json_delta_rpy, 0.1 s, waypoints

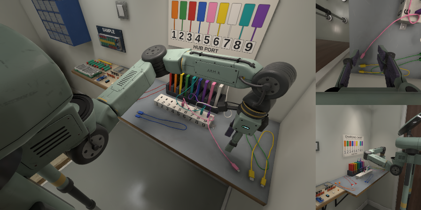R 541 -341 104, -1 8 -100, 99 11 0, 50. Base. Camera 168 -330 534, 58 47 -66, 60 -80 -4

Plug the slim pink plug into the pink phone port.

{"arm": {"position": {"x": -11.9, "y": -34.0, "z": -25.0}, "rotation": {"roll": -3.5, "pitch": -0.7, "yaw": -22.7}}, "base": {"forward": 0.2, "left": 0.1, "turn_left": 0.0}}
